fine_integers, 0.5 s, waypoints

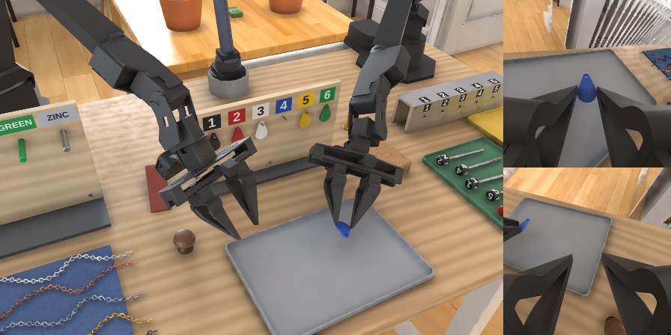R 517 -185 96, 58 27 -77, 40 -92 -2, 35. L 538 -21 57, 62 -55 -56, -49 -83 26, 23. Camera 906 -350 558, -70 32 -64, 41 91 1
51661,-18490,9571,-27581,-5670,-9965,3505,53751,-2136,5690,23763,-4820,11149,2306

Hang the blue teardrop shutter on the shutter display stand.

51647,-18483,9541,-27614,-5658,-9947,3502,51268,-4456,6743,20740,-3807,9609,1987
